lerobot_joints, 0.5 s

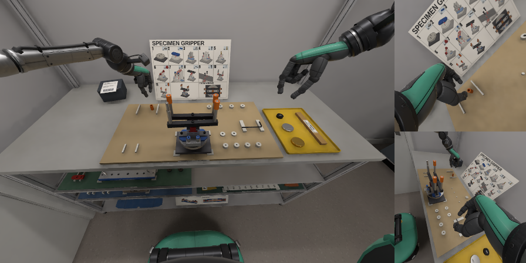R joints 129 75 -109 95 131 -73 -21, 475 -288 248, -24 24 -94, 71 71 0, 11, tips 15 29 124, 15 65 126, 7 44 74, -10 40 66, -21 40 59. L joints 111 36 -113 68 96 -45 18, 692 190 126, -2 -3 -100, -96 27 1, 12, tips 15 -28 124, 15 -66 126, 6 -44 74, -10 -40 66, -21 -39 60. Torso joints 226. Base. Head -3 40. Camera 147 -4 454, 67 -4 -75, -5 -100 1
{"right_j1.pos": 129.1, "right_j2.pos": 75.3, "right_j3.pos": -109.4, "right_j4.pos": 94.8, "right_j5.pos": 130.6, "right_j6.pos": -73.2, "right_j7.pos": -21.3, "right_grip.pos": 11, "right_thumb_x.pos": 14.8, "right_thumb_y.pos": 28.6, "right_thumb_z.pos": 124.3, "right_index_x.pos": 14.8, "right_index_y.pos": 65.0, "right_index_z.pos": 125.9, "right_middle_x.pos": 6.5, "right_middle_y.pos": 43.8, "right_middle_z.pos": 73.8, "right_ring_x.pos": -10.2, "right_ring_y.pos": 40.0, "right_ring_z.pos": 65.9, "right_little_x.pos": -21.3, "right_little_y.pos": 39.6, "right_little_z.pos": 59.2, "left_j1.pos": 111.4, "left_j2.pos": 35.6, "left_j3.pos": -112.7, "left_j4.pos": 67.9, "left_j5.pos": 96.4, "left_j6.pos": -45.1, "left_j7.pos": 18.5, "left_grip.pos": 13, "left_thumb_x.pos": 15.3, "left_thumb_y.pos": -27.9, "left_thumb_z.pos": 124.3, "left_index_x.pos": 14.9, "left_index_y.pos": -66.3, "left_index_z.pos": 125.6, "left_middle_x.pos": 6.2, "left_middle_y.pos": -43.5, "left_middle_z.pos": 74.3, "left_ring_x.pos": -10.0, "left_ring_y.pos": -39.9, "left_ring_z.pos": 65.9, "left_little_x.pos": -21.5, "left_little_y.pos": -38.7, "left_little_z.pos": 59.7, "t1.pos": 226.1, "forward.pos": 0.0, "left.pos": 0.0, "turn_left.pos": 0.0, "pan.pos": -3.0, "tilt.pos": 39.9}

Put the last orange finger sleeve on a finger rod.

{"right_j1.pos": 129.2, "right_j2.pos": 75.3, "right_j3.pos": -109.4, "right_j4.pos": 94.8, "right_j5.pos": 130.6, "right_j6.pos": -73.3, "right_j7.pos": -21.3, "right_grip.pos": 11, "right_thumb_x.pos": 15.1, "right_thumb_y.pos": 29.2, "right_thumb_z.pos": 124.3, "right_index_x.pos": 14.7, "right_index_y.pos": 64.7, "right_index_z.pos": 125.8, "right_middle_x.pos": 6.4, "right_middle_y.pos": 43.9, "right_middle_z.pos": 73.5, "right_ring_x.pos": -10.3, "right_ring_y.pos": 40.2, "right_ring_z.pos": 65.4, "right_little_x.pos": -21.7, "right_little_y.pos": 39.6, "right_little_z.pos": 58.5, "left_j1.pos": 103.2, "left_j2.pos": 32.4, "left_j3.pos": -112.0, "left_j4.pos": 60.5, "left_j5.pos": 94.1, "left_j6.pos": -39.5, "left_j7.pos": 15.4, "left_grip.pos": 12, "left_thumb_x.pos": 15.4, "left_thumb_y.pos": -27.8, "left_thumb_z.pos": 124.3, "left_index_x.pos": 14.6, "left_index_y.pos": -66.0, "left_index_z.pos": 125.5, "left_middle_x.pos": 6.5, "left_middle_y.pos": -43.5, "left_middle_z.pos": 73.8, "left_ring_x.pos": -10.0, "left_ring_y.pos": -39.9, "left_ring_z.pos": 65.9, "left_little_x.pos": -21.2, "left_little_y.pos": -38.7, "left_little_z.pos": 59.7, "t1.pos": 226.2, "forward.pos": 0.0, "left.pos": 0.0, "turn_left.pos": 0.0, "pan.pos": -3.0, "tilt.pos": 39.8}
